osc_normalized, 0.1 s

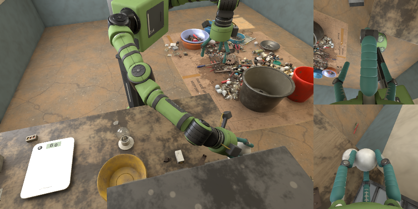R 717 -364 80, 62 48 -62, 49 38 78, 52. L 474 -51 209, 0 0 -100, 0 -100 0, 102. Camera 643 -770 669, -39 55 -74, 84 54 -4

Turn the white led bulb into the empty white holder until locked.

[-0.004, -0.002, -0.011, -0.003, 0.006, -0.001, 0.18, 0.000, 0.000, 0.000, 0.000, 0.000, 0.000, -1.00]
